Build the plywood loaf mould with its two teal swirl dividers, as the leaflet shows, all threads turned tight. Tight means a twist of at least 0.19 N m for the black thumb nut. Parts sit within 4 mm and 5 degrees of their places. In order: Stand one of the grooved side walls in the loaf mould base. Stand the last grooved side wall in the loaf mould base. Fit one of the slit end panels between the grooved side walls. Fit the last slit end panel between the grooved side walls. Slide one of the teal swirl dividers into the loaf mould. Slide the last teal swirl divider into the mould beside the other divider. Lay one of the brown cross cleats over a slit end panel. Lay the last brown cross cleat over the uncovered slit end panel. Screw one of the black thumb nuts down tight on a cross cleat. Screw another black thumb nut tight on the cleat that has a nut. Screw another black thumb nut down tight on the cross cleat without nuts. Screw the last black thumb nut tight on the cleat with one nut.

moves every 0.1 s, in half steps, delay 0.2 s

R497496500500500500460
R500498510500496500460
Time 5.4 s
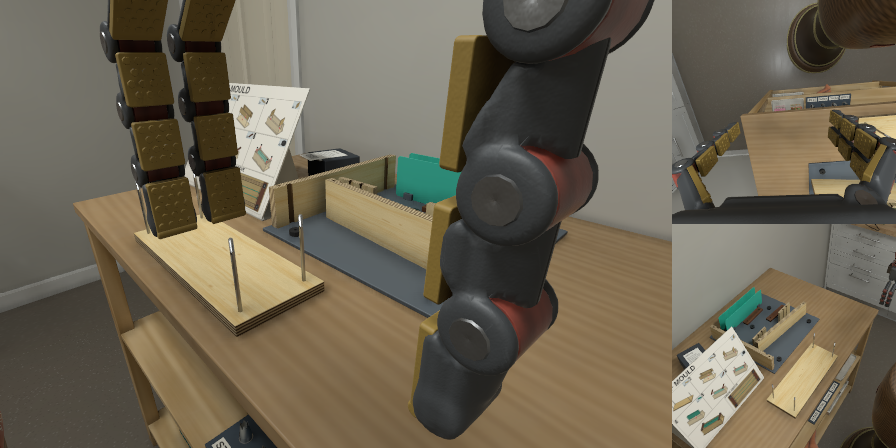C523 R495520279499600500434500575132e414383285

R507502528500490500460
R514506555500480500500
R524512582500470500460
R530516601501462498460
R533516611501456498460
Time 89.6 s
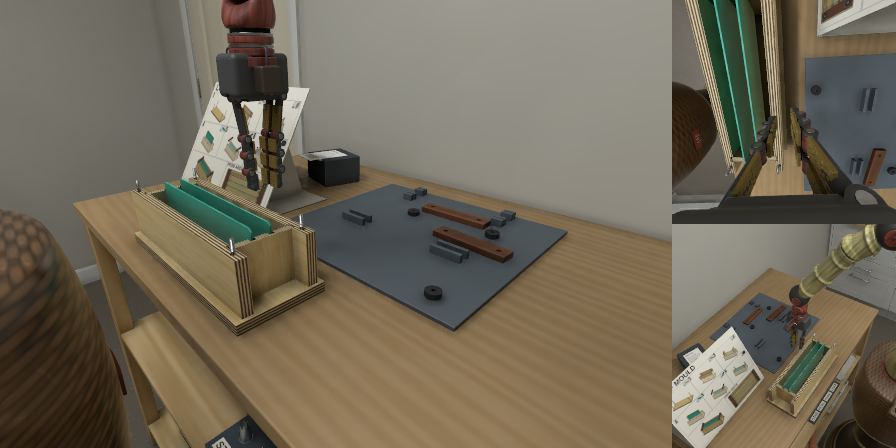C523 R473544398498600500572501569022e433395342

R618520549
R619520550
R619520550
R617520551
R618520549
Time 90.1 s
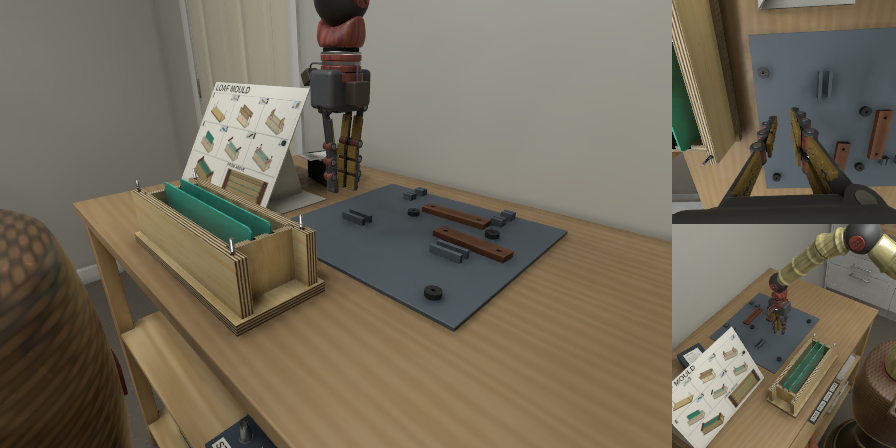C523 R504550411498600500572502569022e453409355

R618518549
R618518549502498497500
R618520552
R612520547
R600518543
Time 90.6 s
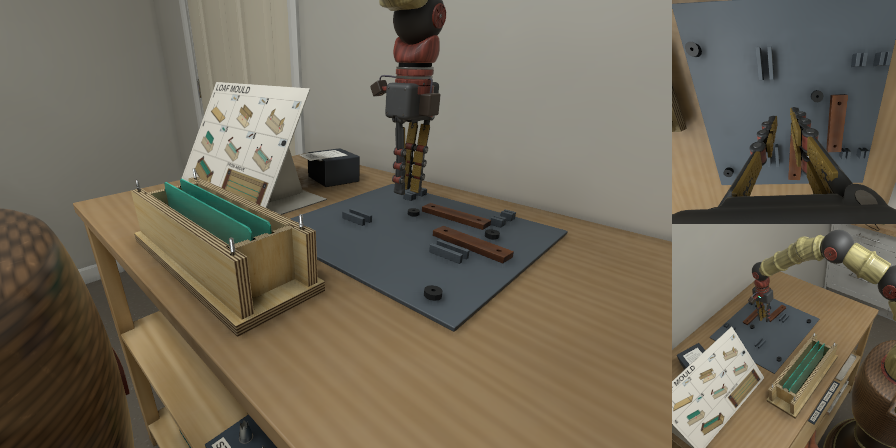C523 R536557425498600500572502570022e472428365

R580512534
R553506522
R531500512
R517498507501500496500
R508498503
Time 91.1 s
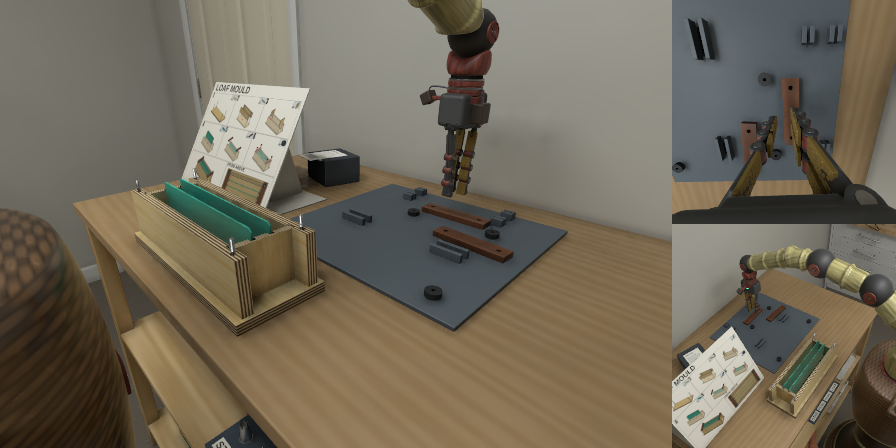C523 R560562435498600500572501570022e485452371

R502498501501500498500
hold
hold
hold
hold
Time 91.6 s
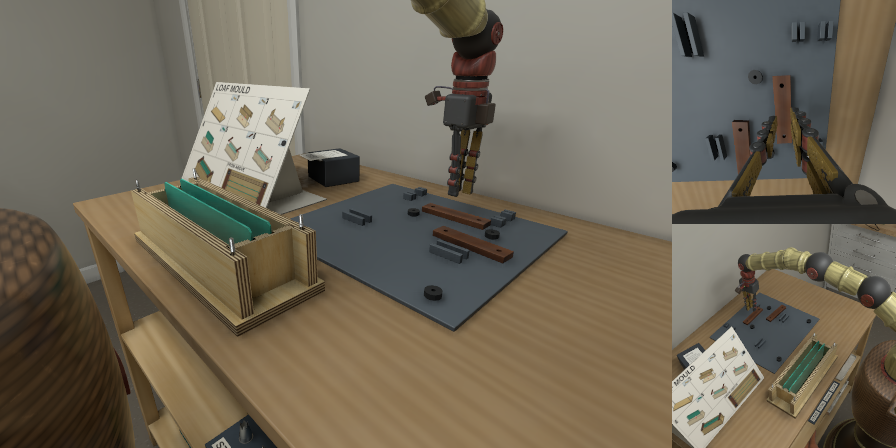C523 R562562437500600500572500570022e486455372

hold
R496496495
hold
hold
hold
R498496496500500500526
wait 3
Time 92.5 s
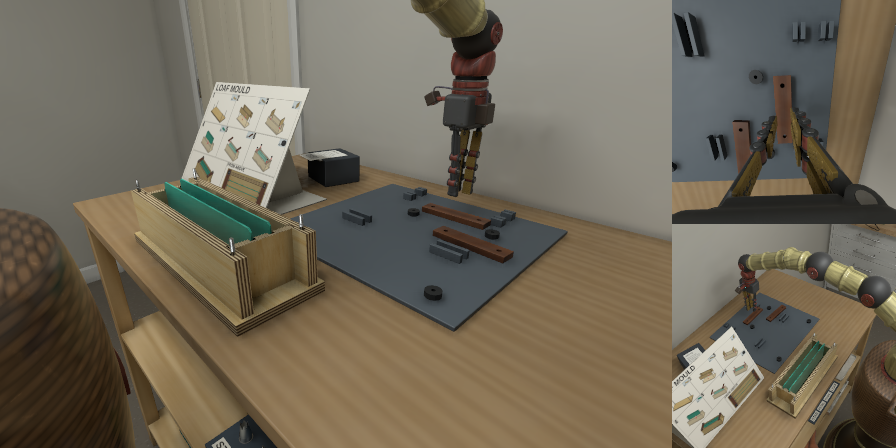C523 R562562436500600500572500570022e486455372

hold
hold
hold
hold
R498506496
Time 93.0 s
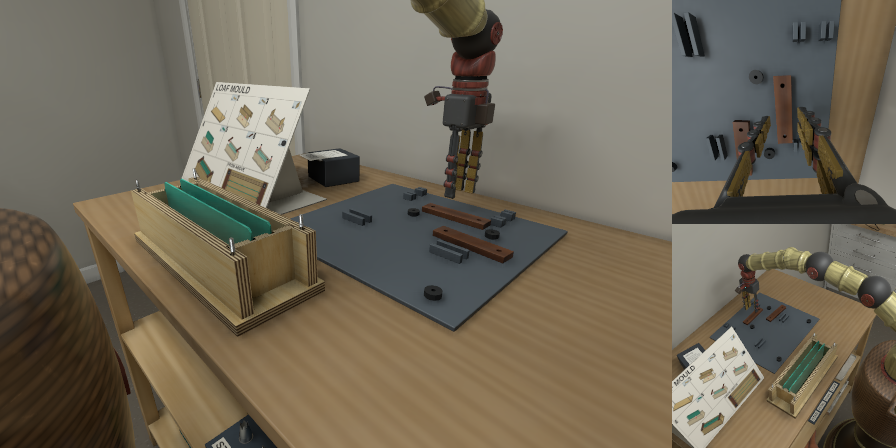C523 R562562436500600500572500570048e486455372

R498524496
R499542494
R501550496
R500544497
R498530496
